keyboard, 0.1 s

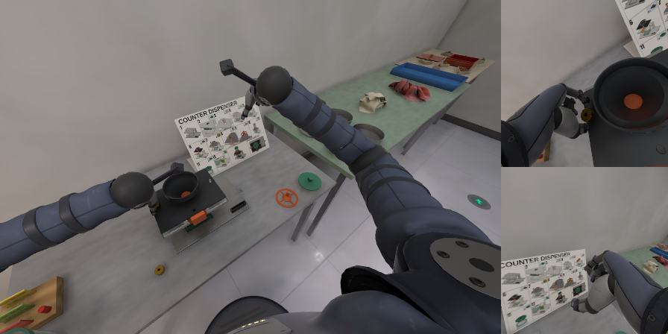R -12 281 532, -36 87 35, 22 -29 93, 43, tips 15 7 124, 15 87 125, 6 44 74, -10 40 66, -22 39 59. L -302 485 288, -1 100 -1, 72 0 -69, 11, tips 2 -29 124, 28 -65 126, 6 -45 70, -10 -42 62, -22 -40 56. Base. Head -21 47. Camera 661, 0 73 68, 100 0 0

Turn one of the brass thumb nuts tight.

R> x1 L> z8 thumb 3 -1 0 index -2 1 0
